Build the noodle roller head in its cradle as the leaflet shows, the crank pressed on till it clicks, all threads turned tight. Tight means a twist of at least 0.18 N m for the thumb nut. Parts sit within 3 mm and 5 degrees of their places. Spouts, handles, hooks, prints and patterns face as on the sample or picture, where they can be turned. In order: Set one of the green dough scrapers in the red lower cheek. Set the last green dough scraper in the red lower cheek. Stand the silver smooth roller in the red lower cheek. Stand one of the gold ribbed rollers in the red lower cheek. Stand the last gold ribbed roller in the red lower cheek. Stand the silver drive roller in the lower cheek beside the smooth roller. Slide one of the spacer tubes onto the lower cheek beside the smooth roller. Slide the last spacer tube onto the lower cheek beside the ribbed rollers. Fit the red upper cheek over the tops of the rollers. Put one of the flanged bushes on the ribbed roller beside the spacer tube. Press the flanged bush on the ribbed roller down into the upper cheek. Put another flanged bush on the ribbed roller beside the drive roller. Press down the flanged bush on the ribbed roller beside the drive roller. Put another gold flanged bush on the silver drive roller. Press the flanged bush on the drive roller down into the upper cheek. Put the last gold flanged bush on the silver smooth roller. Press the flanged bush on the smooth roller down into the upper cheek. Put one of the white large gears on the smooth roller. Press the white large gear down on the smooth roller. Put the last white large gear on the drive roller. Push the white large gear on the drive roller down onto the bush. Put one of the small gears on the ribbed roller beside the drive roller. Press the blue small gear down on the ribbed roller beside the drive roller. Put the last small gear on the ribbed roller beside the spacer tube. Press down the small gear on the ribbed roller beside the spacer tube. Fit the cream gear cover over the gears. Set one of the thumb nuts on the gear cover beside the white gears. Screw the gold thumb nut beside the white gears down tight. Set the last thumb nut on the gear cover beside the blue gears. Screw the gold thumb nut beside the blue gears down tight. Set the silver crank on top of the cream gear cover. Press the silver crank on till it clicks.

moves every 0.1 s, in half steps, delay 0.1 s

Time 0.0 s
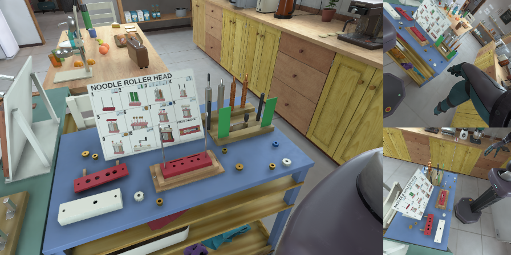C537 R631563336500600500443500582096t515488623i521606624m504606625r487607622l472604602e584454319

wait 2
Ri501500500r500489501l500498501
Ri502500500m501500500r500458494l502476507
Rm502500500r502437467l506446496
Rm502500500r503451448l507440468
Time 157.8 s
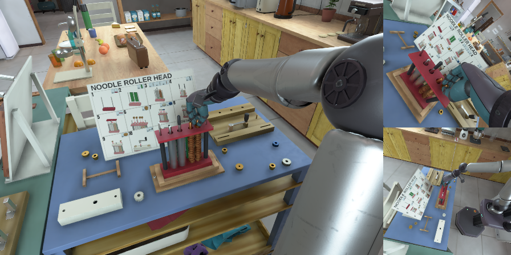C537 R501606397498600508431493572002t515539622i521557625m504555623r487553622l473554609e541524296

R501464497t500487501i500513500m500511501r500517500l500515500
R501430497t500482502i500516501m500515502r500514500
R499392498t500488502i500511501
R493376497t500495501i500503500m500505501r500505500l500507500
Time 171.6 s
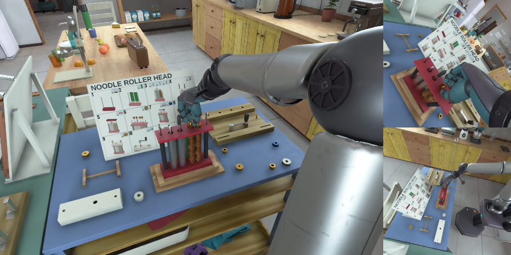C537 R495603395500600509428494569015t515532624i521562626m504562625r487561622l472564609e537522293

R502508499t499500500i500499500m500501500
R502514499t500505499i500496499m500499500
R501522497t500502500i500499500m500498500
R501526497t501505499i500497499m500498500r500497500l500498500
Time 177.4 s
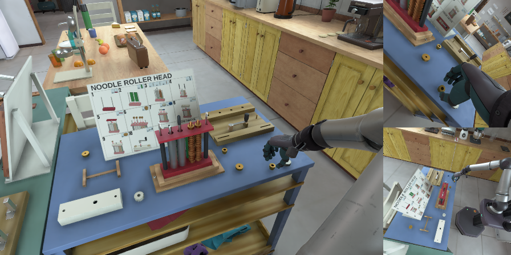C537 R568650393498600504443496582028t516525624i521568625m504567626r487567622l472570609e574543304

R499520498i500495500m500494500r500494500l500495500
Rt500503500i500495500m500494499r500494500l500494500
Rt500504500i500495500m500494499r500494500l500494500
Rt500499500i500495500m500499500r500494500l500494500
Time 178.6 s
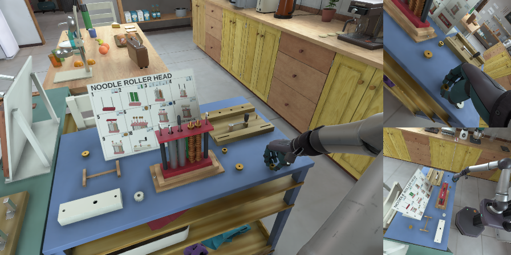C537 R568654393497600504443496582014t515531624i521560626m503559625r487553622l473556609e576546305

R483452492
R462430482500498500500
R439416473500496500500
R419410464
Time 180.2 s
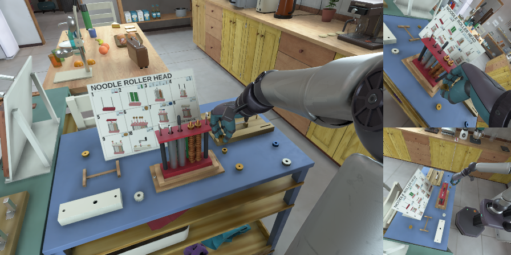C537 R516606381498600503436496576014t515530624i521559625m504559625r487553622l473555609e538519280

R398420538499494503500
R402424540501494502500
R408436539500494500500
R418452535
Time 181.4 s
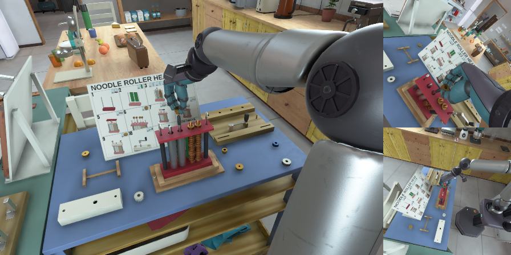C537 R486589392497600503431496572014t515530624i521559625m504559625r487553622l473555609e534521290

hold
hold
R503498498
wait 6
R502500499
R502504499
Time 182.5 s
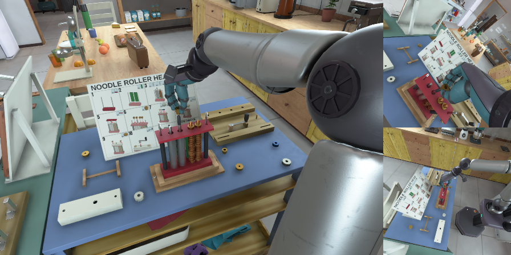C537 R486589392497600503431495572014t515530624i521559625m504559625r487553622l473555609e534521290

R500508500501500497500
R500510500
R500510500
R502510499502500499500
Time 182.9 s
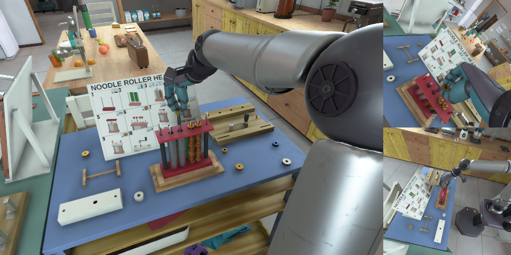C537 R486590393498600503431496572014t515530624i521559625m504559625r487553622l473555609e534521291

R502510499
R502510499
R501512497
R501514497
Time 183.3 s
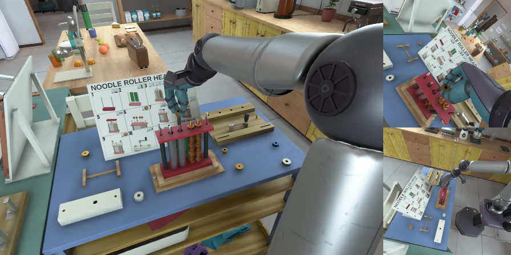C537 R486592393498600504431496572014t515530624i521559625m504559625r487553622l473555609e534521291

R502514496
R503512498
R503512498
R502512499
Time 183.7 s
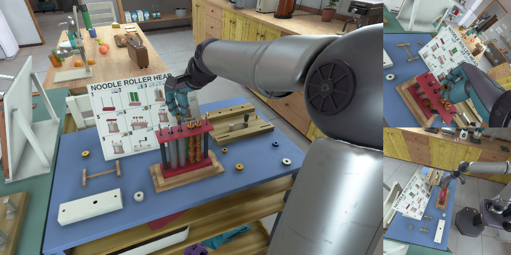C537 R486594393498600504431496572014t515530624i521559625m504559625r487553622l473555609e535521292

R501514497
R501512497
R501512497
R502512499
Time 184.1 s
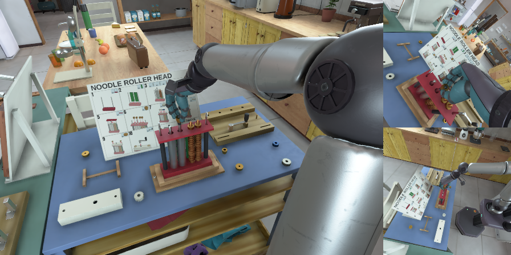C537 R486597392498600504431496572014t515530624i521559625m504559625r487553622l473555609e535521292

R502512499
R502512499
R501512497
R501512497
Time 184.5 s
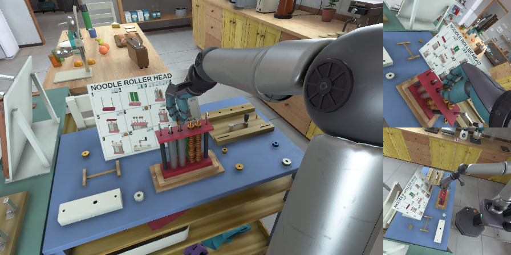C537 R486599393498600504431496572014t515530624i521559625m504559625r487553622l473555609e535522293

R501514497
R502514499
R502514499
R502512499
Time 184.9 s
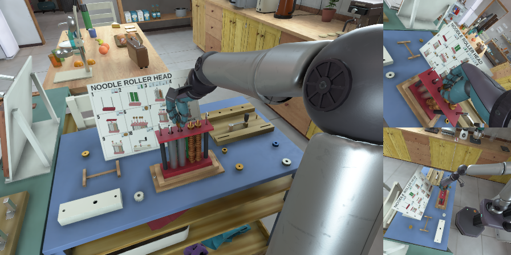C537 R486602392498600504431496572014t515530624i521559625m504559625r487553622l473555609e535522294

R501512497
R501512497
R501512497
R502512499
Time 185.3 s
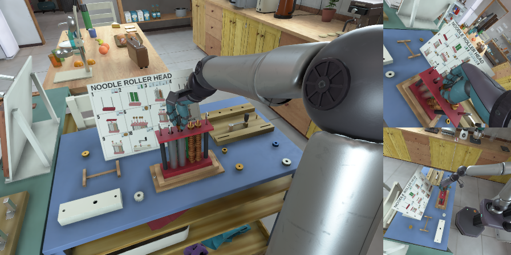C537 R486604392498600504431496572014t515530624i521559625m504559625r487553622l473555609e536522295

R502512499
R502512499
R501510497
R501506497
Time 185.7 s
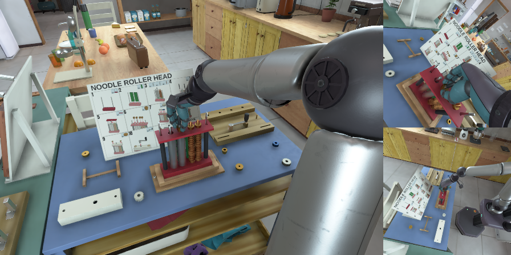C537 R486606393498600504431496572014t515530624i521559625m504559625r487553622l473555609e536523296

Rt501513496
Rt501515496i500493498m500494498
Rt502516495i500492498
Rt502517495i500491497
Rt501512497i499493498m500495498
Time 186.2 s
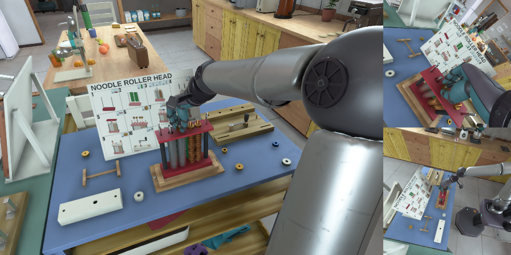C537 R486606392498600504431496572013t515531624i522559626m504559625r487553622l473555609e536523296

Rt500504499i499498499m500498499
R503498498t500499500i500501500m500501500r500501500l500501500
R505490497t500497500i500503500m500503500r500504500l500504500
R505482497t500497500i500504500m500504500r500504500l500504500
R504478495r500503500l500503500
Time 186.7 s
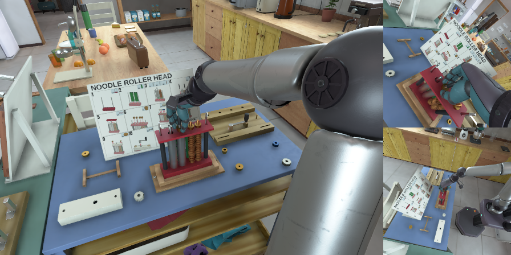C537 R486606392498600504431496572017t515529624i522561626m503560626r487555622l473557609e536523296

R504478495t500501500
R504484495t500501500i500501500m500502500r500509500l500508500
Ri500501500
Rl500506500
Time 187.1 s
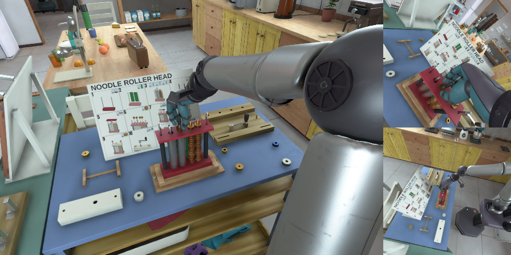C537 R486603392498600504431496572021t515528624i521564626m503564625r487560622l473562609e536522294

Rm501501500
hold
hold
R501500497t500505500i500494500m500495500r500494500l500495500
R502502499
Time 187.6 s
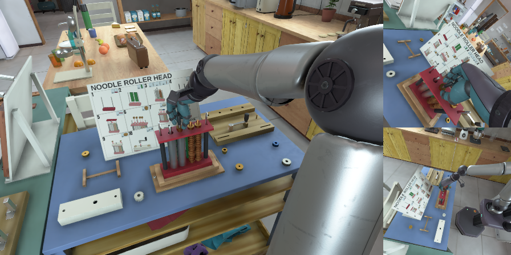C537 R487603392498600504431496572022t515528624i521565626m504565625r487566622l472567609e536522294

Rt500505500i500494500m500495500r500494500l500494500
R502504499t500504500m500496500r500496500
R501510497t500501500m500499500
R501518497t501507498i499495498m500497499
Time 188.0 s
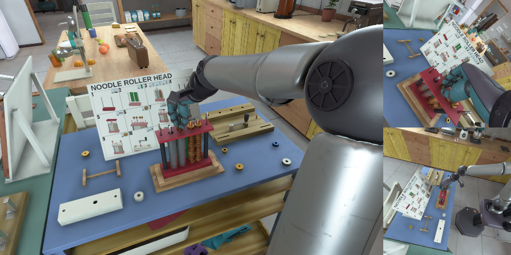C537 R487603392498600504431496572009t515534624i521558626m504559626r487558622l472560609e536522294

R501524497t501513496i499491497m500496498r500498500l500498500
R501530497t501513495i499491497m500496499r500494500l500493500
R502534499t501512496l500494500
R503536498t501510497m500499500
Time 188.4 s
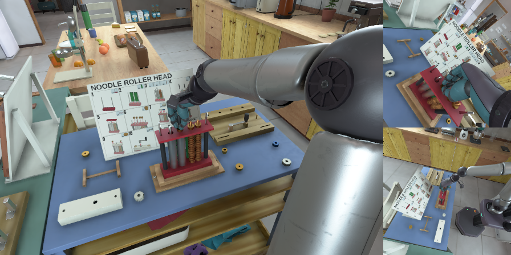C537 R486605392498600505431495572002t515539623i521557625m504555624r487554622l472556610e536522295

R503534498
Rt501509497i500492497
Rt501508497
Rt501507498i500493498
Ri499493498
Rt501509497i499492497
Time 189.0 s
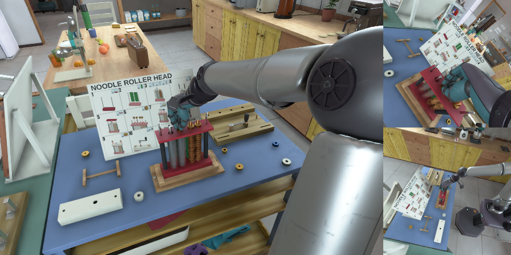C537 R486606392497600506431494572002t516539623i522557625m504555623r487552622l472554609e536523295

R502532496t500504499i500496499
Rt501500500i501500500
R502520496t500498500i500502500m500502500r500502500l500502500
R502504496t500495500i500505500m500505500r500505500l500505500
R502478499t500487501i500513500m500511501r500516500l499514500
R502448499t499483502i500517501m500515502l500516500
R502418499t499489502m500513502r501509499
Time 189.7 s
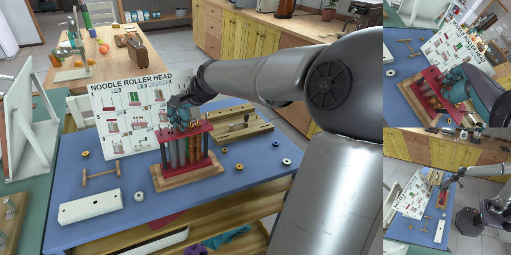C537 R486605392498600504431496572019t516530623i522566625m504563624r487562622l472564610e536523295

R502402496i499503500m500506501r500507500l501507500
R502390499
R503378501500498500500i500497500r500503500
R509380513500492500500
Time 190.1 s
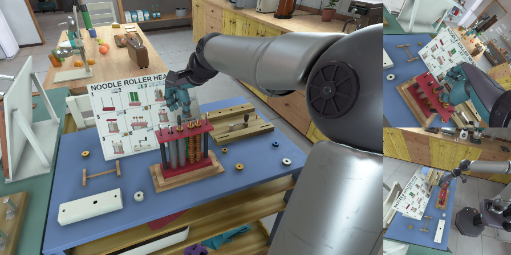C537 R486589392498600504431496572035t515522625i521572625m504572625r487571622l472573610e534521290

R517398534500478500500
R530444557500466500500
R538500573498458501500
R543544577498456501500
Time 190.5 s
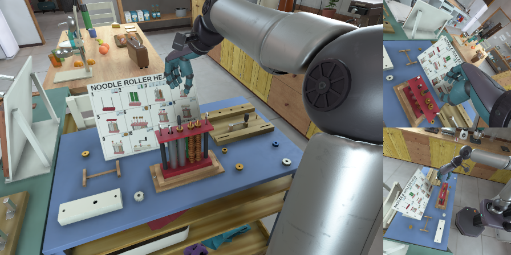C537 R489574398498600504422496563034t515522625i521571625m504572625r488572622l472574610e536522294

R545572573498454501500
R549582564501452502500
R553586556501452502500
R561586546501452502500
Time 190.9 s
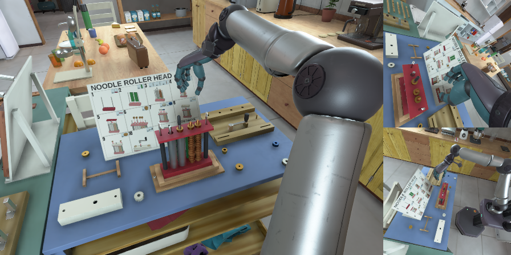C537 R496585411497600502408496540034t515522625i521571625m504572625r488572622l472574610e543533313

R565586534500452500500
R572586522500452500500
R579586508500452500500
R583590499500452500500
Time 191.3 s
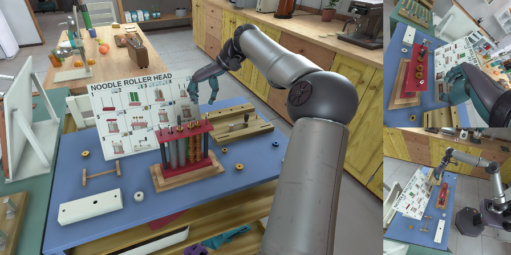C537 R507599417496600501401496513034t515522625i521571625m504572625r488572622l472574610e548547327

R585596492500454500500
R581606488498458501500
R571618487498464501500
R553626489500472500500
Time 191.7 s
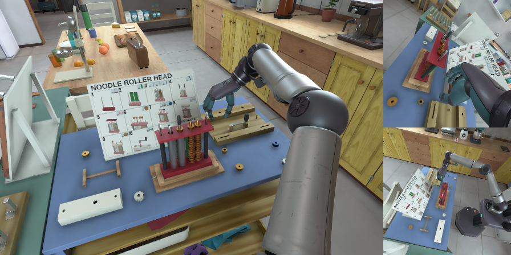C537 R521616416495600500401495487034t515522625i521571625m504572625r488572622l472574610e554559335

R536630493499480498500
R523622495499488498500e519562521
R509610496
R504586495
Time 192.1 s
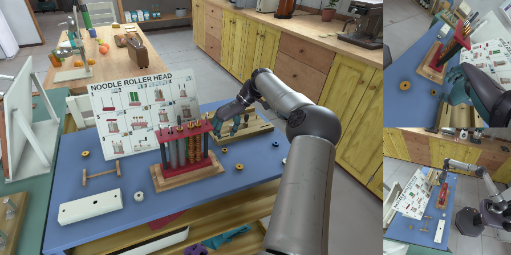C537 R527637415496600498403495476034t515522625i521571625m504572625r488572622l472574610e557570339

R499562496
R498538497
hold
R499506498
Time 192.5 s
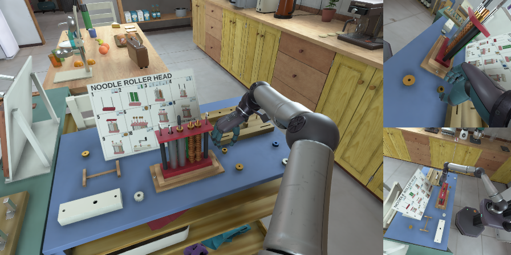C537 R528648415496600498403495475034t515522625i521571625m504572625r488572622l472574610e559576341

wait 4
R499498498
R497498499
hold
hold
hold
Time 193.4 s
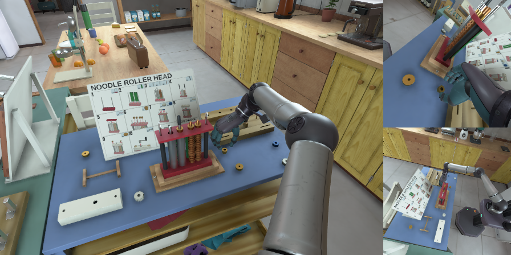C537 R527648415496600498403495475034t515522625i521571625m504572625r488572622l472574610e559577341

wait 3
R501512497t500506500i500495500m500496500r500495500l500496500
R501524497
R501534497t500506500i500495500m500495500r500495500l500496500
R501530497t500505500i500495500m500495500r500495500l500495500
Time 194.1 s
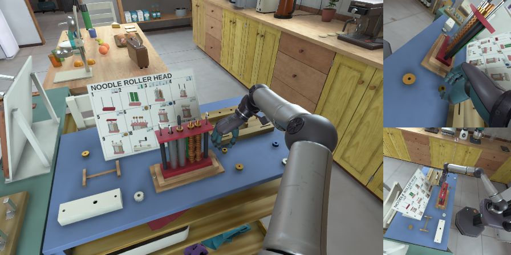C537 R528651415496600498403495475025t515527625i521566625m504568625r488567622l472570610e559577342

R499520496t500505500i500495500m500495500r500495500l500495500
Rt500505500i500494500m500495500r500495500l500494500
R499502498t500505500i500494500m500495500r500495500l500494499
R499500498t500504499i500498500m500499500r500495500l500494499
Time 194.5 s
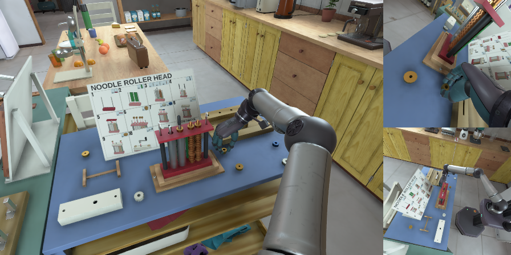C537 R528654415496600498403495475016t515532625i521561626m504563625r488561622l472563610e559579342

Rt501511496i499496498m500499499
R499500498502500499500t501517494i499493497m500497498l499498500
Rt501515495l499500501
Rt501511497m500495498
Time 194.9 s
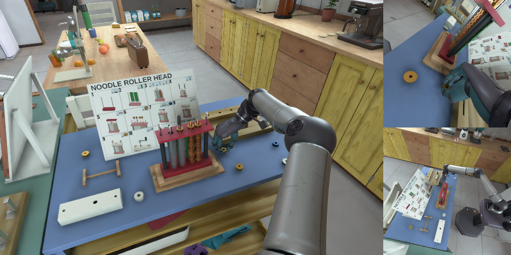C537 R527654415496600499403496475013t515535624i521561626m504564625r488557622l473559609e559579342

Rt500509497i500493498
hold
R501490497m501495498l498501500
R501474497500504500500
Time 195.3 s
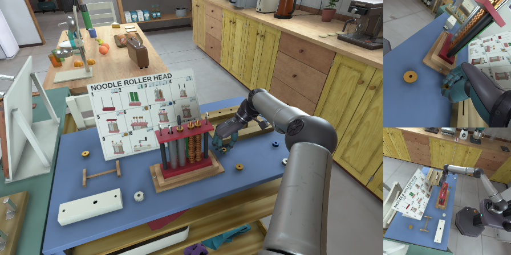C537 R527654415496600499403496475013t515534624i522560625m503563625r488557622l473559609e559579342

R499446498500510500500
R499414498500518500500t501510497i499495498l501499500
R493386500500526500500
R483372499500530500500
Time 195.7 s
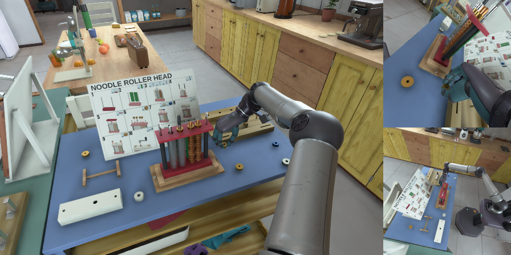C537 R527645415496600499402496482013t515534624i521560625m504563625r488557622l472559610e560574340

R467368500500534500500
R449372502500536500500
R430382503500536500500
R412394505500534500500
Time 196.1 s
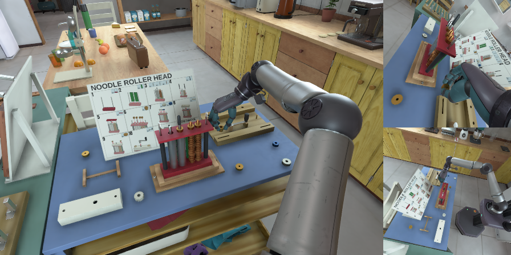C537 R522624416496600500400496501013t515534624i521560625m504563625r488557622l473559609e559560333

R398404502501534502500
R392408496501534502500
R394410484501536502500
R398408469500536500500
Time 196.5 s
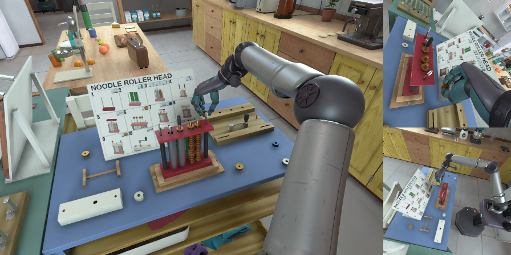C537 R505608416496600501402496521013t515534624i521560625m504563625r488557622l473559609e552549328

R405408450500536500500
R416410433500534500500
R426416419500534500500
R433422408500536500500
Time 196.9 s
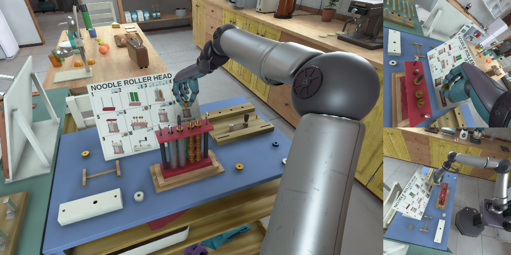C537 R490593408497600502409496540013t515534624i521560625m504563625r488557622l473559609e544536317

R441448407500538500500t501511497
R451488417500540500500t501513496i499494498
R464528438500538500500t501514495i499493497m500494497
R479556461500534500500t501515495i500492497
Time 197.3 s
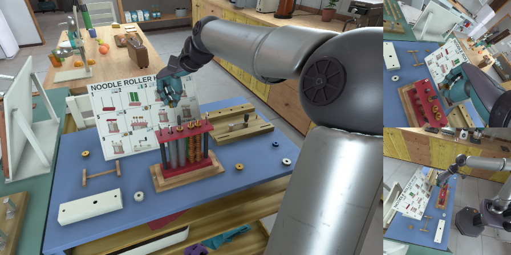C537 R480586393497600502420496559013t515534624i521560625m504563625r488557622l473559609e537524298

R489562479500526500500
R499554491500518500500
R499536496
hold
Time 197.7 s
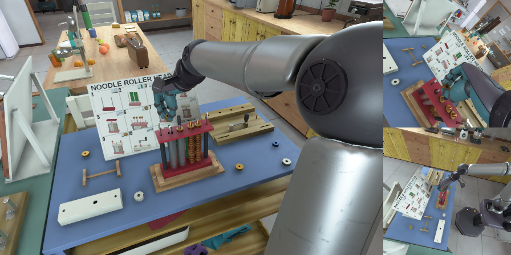C537 R478595390497600503429496571012t515535624i522560625m504563625r488557622l473559609e533521292

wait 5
R503500498
hold
hold
R502498499
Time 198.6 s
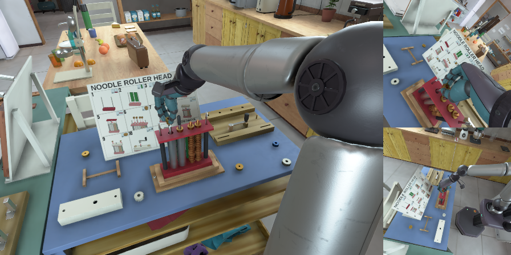C537 R478597390497600503430496571012t515535624i522560625m504563625r488557622l473559609e533521293

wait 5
R502500496
R502504496502502499500
R503508493
R502510492503500498500
R502512492
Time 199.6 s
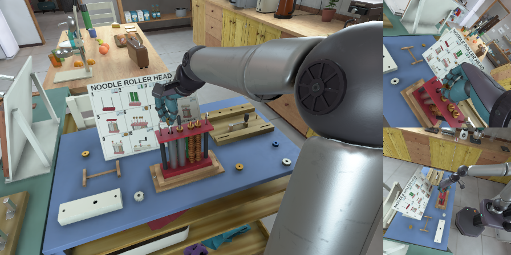C537 R478598390498600503430496571012t515535624i522560625m504563625r488557622l473559609e533521292

R501510494
R501510497
R501510497
R501512497
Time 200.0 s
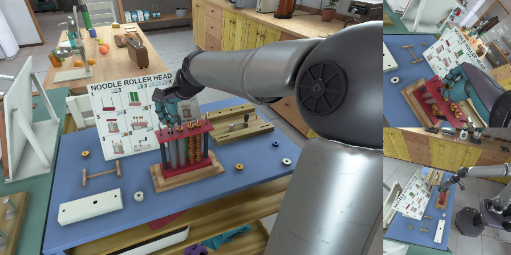C537 R478600389499600504430496571012t515535624i522560625m504563625r488557622l473559609e533521292

R502512499
R502512499
R502512499
R503512498
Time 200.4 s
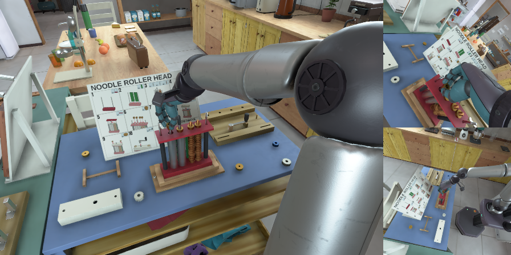C537 R478602389499600504430496571012t515535624i522560625m504563625r488557622l473559609e533521293

R502512499
R502512499
R501514497
R501514497
